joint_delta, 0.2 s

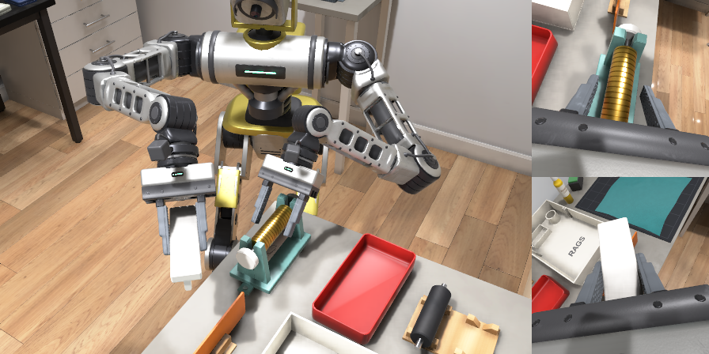R joints 105 14 -87 62 -109 61 38, 683 -27 1002, 73 22 -64, 29 -96 0, 43. L joints 59 31 -46 120 -136 92 40, 501 83 886, 65 -28 -71, -39 -92 0, 60. Torso joints 242. Base. Camera 1228 188 1599, -77 -12 -63, -15 99 -2

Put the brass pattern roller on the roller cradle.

R500500500501500500500489 L486505493502487486500500 B500500500
